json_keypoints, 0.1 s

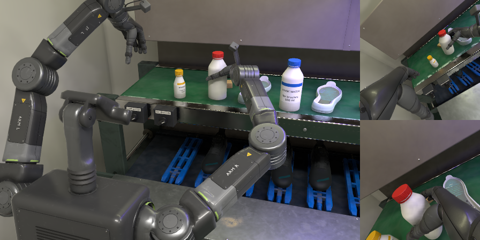R 749 -166 396, 35 85 -39, 92 -38 0, 96, tips 15 -11 123, 21 105 125, 4 106 125, -13 106 122, -28 104 102. L 502 52 530, 0 0 -100, -100 0 0, 96, tips 15 12 123, 21 -106 124, 4 -106 125, -13 -107 122, -28 -104 102. Camera -506 -449 854, 84 30 -45, 32 -95 -4
{"right": {"points": [706.5, -268.3, 442.8, 695.1, -144.0, 396.0, 802.2, -188.5, 395.5], "thumb": [15.0, -11.2, 123.3], "index": [21.1, 104.6, 124.6], "middle": [4.0, 105.5, 125.3], "ring": [-12.5, 105.8, 121.7], "little": [-28.1, 104.0, 102.5]}, "left": {"points": [502.1, 52.4, 650.4, 443.8, 52.5, 530.5, 559.8, 52.5, 530.2], "thumb": [15.1, 12.0, 123.1], "index": [21.1, -105.6, 124.2], "middle": [4.0, -106.2, 125.3], "ring": [-12.5, -106.9, 121.5], "little": [-28.1, -104.4, 102.2]}}

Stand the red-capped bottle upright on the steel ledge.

{"right": {"points": [706.2, -268.3, 443.1, 696.4, -144.7, 396.3, 800.5, -187.9, 395.9], "thumb": [15.0, -7.1, 124.1], "index": [21.1, 99.6, 125.6], "middle": [4.0, 101.4, 125.3], "ring": [-12.5, 100.8, 121.7], "little": [-28.1, 101.4, 104.2]}, "left": {"points": [502.0, 52.6, 650.4, 443.8, 52.5, 530.5, 559.8, 52.5, 530.3]}}
